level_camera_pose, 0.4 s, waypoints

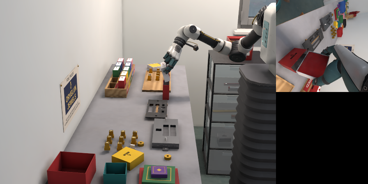R 155 561 1964, -59 80 12, -3 12 -99, 80, tips 14 -1 125, 23 95 126, 6 94 125, -10 43 56, -22 41 51. Base. Camera 738, 0 34 94, 100 0 0
R539640741441580512497512401080t500500500i500500500m500500500r500500500l500500500 B500500500

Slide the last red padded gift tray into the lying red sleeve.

R538644741440580511499513401065t500512501i500495501m500493499
